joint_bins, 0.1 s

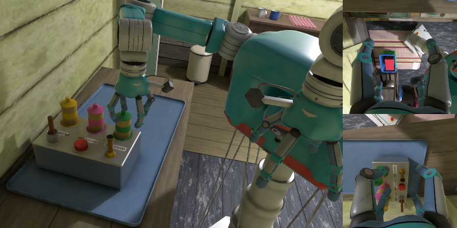R joints 85 61 -64 104 99 -98 68, 451 -233 252, 0 -1 -100, 99 -10 0, 62, tips 0 -38 123, 38 0 124, 0 38 124, -38 0 124. L joints 115 58 -76 102 -58 97 -19, 391 154 382, -1 0 -100, 0 -100 0, 126, tips 0 73 123, 73 0 123, 0 -73 123, -73 0 123. Torso joints 445. Base. Camera 768 274 679, -55 -61 -57, -79 60 12

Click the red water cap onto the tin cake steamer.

134 127 124 134 133 130 136 126 128 128 128 128 128 128 128 128 128 128 128 128 128 128 128 128 128 128 128 255 128 128 128 128 128 128 128 128 128 128 128 128 129 128 128 128
